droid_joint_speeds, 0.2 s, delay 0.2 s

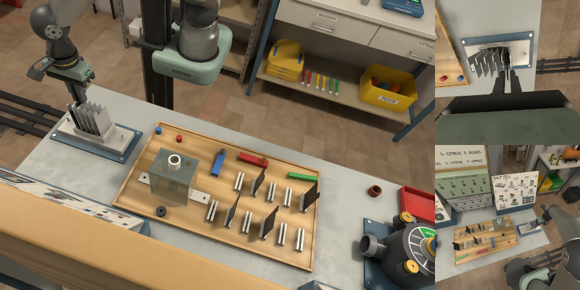R joints 88 29 -36 107 23 52 -44, -168 -438 143, 2 -1 -100, -100 2 -2, 11. Torso joints 576. Base. Camera 296 -895 757, -7 59 -81, 95 28 13

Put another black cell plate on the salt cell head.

[-0.01, -0.02, -0.01, -0.01, -0.02, 0.03, 0.02, 0.86, 0.000, 0.000, 0.000, 0.00]
